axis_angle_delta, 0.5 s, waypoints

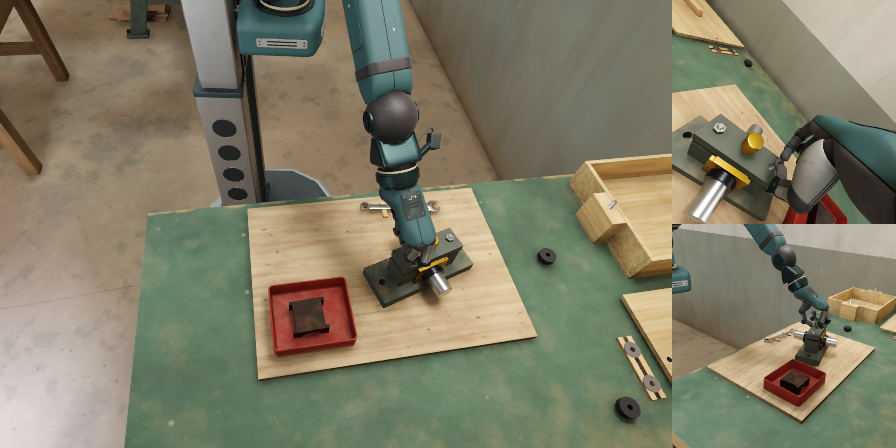R 286 -608 117, 0 0 -100, 32 -95 0, 2, tips 18 34 107, 19 57 108, 7 45 62. Base. Camera 114 -972 725, 7 57 -82, 100 -3 7

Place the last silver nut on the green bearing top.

position: 0.0 -0.2 -0.8; rotation: -0.58 0.57 -0.59 0.2; gripper: 0.0; thumb: 0.1 0.8 -0.4; index: 0.1 -0.9 -0.5; middle: 0.0 0.0 0.0
